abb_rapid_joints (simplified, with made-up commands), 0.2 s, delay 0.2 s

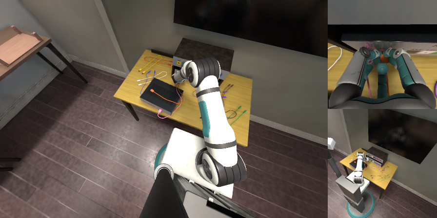R joints -34 62 85 72 -23 99, 724 332 817, 71 3 -71, -56 -58 -58, 23, tips 0 -17 146, 15 -5 147, 16 15 144, 12 -17 93, -11 -5 147. Torso joints 714. Base. Camera -1 212 1637, 39 15 -91, 37 -93 0
MoveAbsJ [-33.6,61.6,85.2,72.0,-22.6,98.7], v10, fine, tool0;
g_MoveTo 23.5;
Set_thumb [0.0,-16.6,146.5];
Set_index [15.1,-4.9,146.7];
Set_middle [15.9,14.9,144.3];
Set_ring [12.2,-17.0,93.1];
Set_little [-10.9,-4.8,147.5];
Set_torso [713.6];
Set_base [0.0,0.0,0.0];

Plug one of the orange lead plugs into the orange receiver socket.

MoveAbsJ [-33.6,61.7,85.0,72.1,-22.6,98.5], v10, fine, tool0;
g_MoveTo 15.9;
Set_index [14.9,-4.7,146.6];
Set_middle [8.5,5.0,143.1];
Set_ring [12.0,-16.7,93.6];
Set_little [-20.4,-3.8,147.7];
Set_base [0.0,-0.1,0.0];
